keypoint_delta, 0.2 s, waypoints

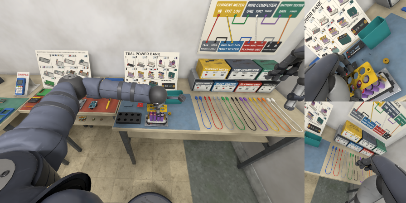R 316 181 223, 0 100 0, 34 0 94, 96, tips 15 -12 123, 21 106 124, 4 106 125, -13 107 122, -28 104 102. L 33 492 429, -4 100 0, -3 0 -100, 27, tips 16 -18 107, 16 -75 108, 7 -45 63, -10 -42 56, -22 -42 51. Base. Camera 621, 0 71 70, 100 0 0

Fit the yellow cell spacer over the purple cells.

R500500500 L500507500503500515502500485t500492498i501509497m500500500r500500500l500500500 B500500500
